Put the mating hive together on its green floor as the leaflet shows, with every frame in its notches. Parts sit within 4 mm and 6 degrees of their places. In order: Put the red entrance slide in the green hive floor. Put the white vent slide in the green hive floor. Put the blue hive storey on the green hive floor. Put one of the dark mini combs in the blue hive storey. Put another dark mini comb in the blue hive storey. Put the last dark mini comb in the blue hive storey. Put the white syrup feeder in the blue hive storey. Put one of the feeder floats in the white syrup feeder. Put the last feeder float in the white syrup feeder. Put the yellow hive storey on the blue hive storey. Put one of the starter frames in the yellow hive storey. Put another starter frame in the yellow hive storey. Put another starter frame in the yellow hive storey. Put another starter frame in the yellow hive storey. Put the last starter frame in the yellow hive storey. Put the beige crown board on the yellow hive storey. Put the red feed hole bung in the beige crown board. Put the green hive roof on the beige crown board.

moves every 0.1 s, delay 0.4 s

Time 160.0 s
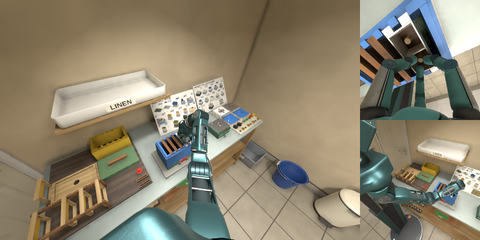C542 R508656374498600503590503457016t500485653i514508652m485508653e519621303 E555542

R501491501t500497500m500500499
R501487500t500499500i503502502m501499499
R500490499i499499500
Rt500501500i496498499
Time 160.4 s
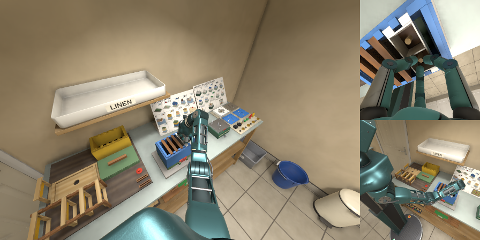C542 R508656374498600503590503457016t500485652i515508652m485509653e519620303 E555542

hold
Ri497498499
hold
R503496500
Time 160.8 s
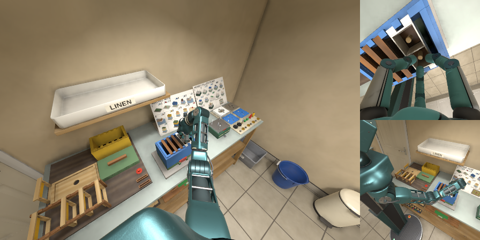C542 R508652374498600503590503457021t500483652i519511654m485509653e519619303 E555542

R508491498500502500500
R517488496500505499500
R526488494499507498500
R535485492499509497500
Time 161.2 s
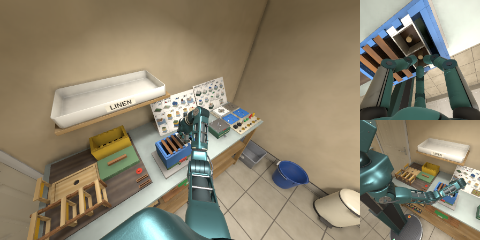C542 R508652374498600503590503457017t500483652i515508653m485509652e519619303 E555542

R541483491500511496500
R543482490500512496500
R542482490500512497500
R541482491500511497500
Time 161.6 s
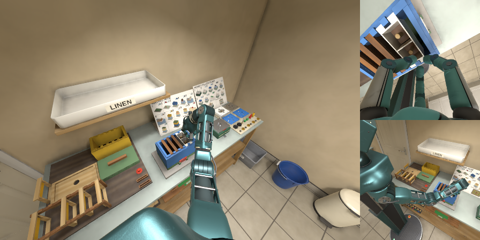C542 R517647372500600503587501451017t500483652i514508653m485509652e522619303 E555542

R537484492501510496500
R528488493500508497500
R519492495500505498500
R510496498
